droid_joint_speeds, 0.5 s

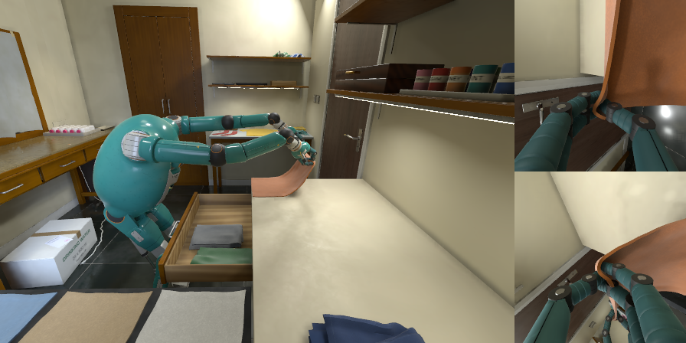R joints 103 32 -36 38 71 -53 -164, 839 -85 993, 65 46 -60, -73 17 -67, 0, tips 0 -1 143, 12 7 148, -12 -3 143. L joints 111 39 -63 47 61 -56 34, 840 146 997, 73 -8 -68, -68 1 -73, 0, tips 0 6 145, 12 -4 147, -12 -3 146. Torso joints 398. Base. Camera 527 -1171 1347, 4 93 -36, 100 -3 1

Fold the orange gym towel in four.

[-0.07, 0.10, -0.03, 0.30, -0.03, -0.18, 0.21, 1.00, 0.000, 0.000, 0.000, 0.000, 0.000, 0.000, 0.000, 0.000, 0.000, 0.01, 0.11, -0.05, 0.22, 0.09, -0.16, 0.10, 1.00, 0.000, 0.000, 0.000, 0.000, 0.000, 0.000, 0.000, 0.000, 0.000, 0.000, 0.000, 0.000, 0.000]
